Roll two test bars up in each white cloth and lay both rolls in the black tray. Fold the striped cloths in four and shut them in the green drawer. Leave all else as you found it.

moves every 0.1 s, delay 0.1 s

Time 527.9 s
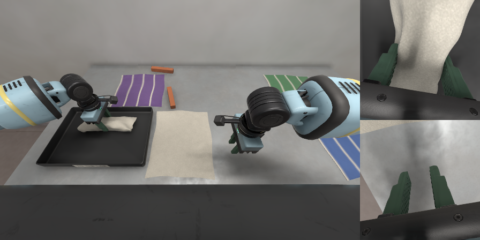C555 R548609296500600500500500600027e623544279 L416625331500600500500500400054e371556270 E500555

L500498500
hold
hold
hold
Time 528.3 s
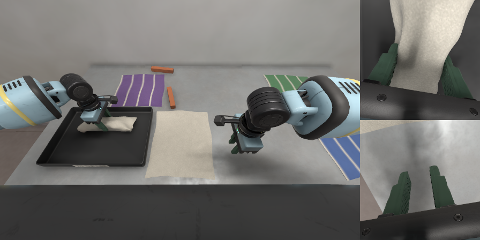C555 R548609296500600500500500600027e623544279 L417625331500600500500500400054e371556270 E500555

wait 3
L500500499
L500501499
L500502500
L500502500
L500498500
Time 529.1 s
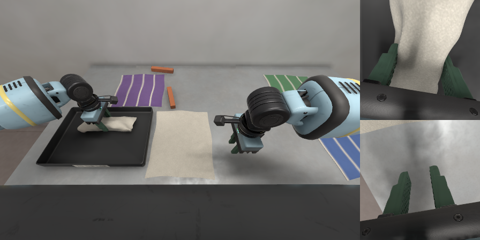C555 R548609297500600500500500600027e623544279 L416625331500600500500500400054e371556270 E500555

hold
hold
hold
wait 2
L500501500500500500518
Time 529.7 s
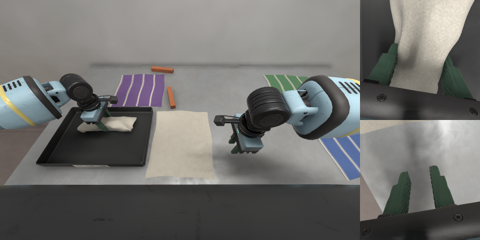C555 R548609296500600500500500600027e623544279 L416625331500600500500500400054e371556270 E500555

hold
hold
hold
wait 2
L500497499
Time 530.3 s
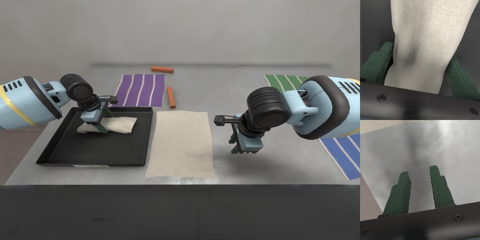C555 R548609296500600500500500600027e623544279 L416625331500600500500500400072e371556270 E500555

L500494499
L500490500
L500487500
L501483501
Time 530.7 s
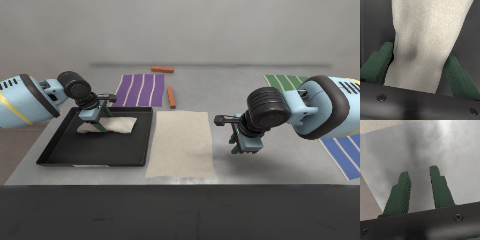C555 R548609296500600500500500600027e623544279 L417622331500600500500500400072e371555270 E500555

L502480501500500500497
L507479503500498500500
L513480506500496500493
L522483511500494501500
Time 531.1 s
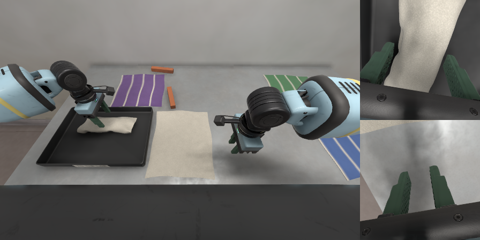C555 R548609297500600500500500600027e623544279 L419613332500600501502501400063e371553271 E500555

L528484514500492501495
L529486514500492500500
L525489512499493500500e518495519
L518492509500495500500e513496513
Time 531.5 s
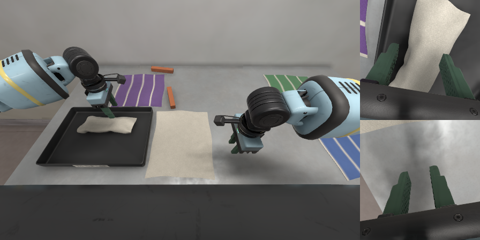C555 R548609296500600500500500600027e623544279 L430607338500600500513500401057e378551279 E500555

L511495506500497500500e508497508
L505498502
L502499501500500500497
L500500500501500500497
